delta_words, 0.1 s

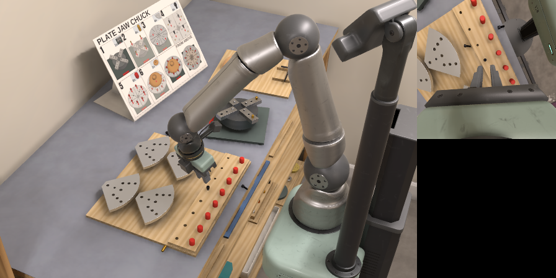R -12 1115 1157, 22 95 21, 68 0 -73, 17. Base. Camera 1205, 0 65 76, 100 0 0

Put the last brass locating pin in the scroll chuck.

R left 25 down 7 near 44 tipaway 6 ccw 5 tipright 6
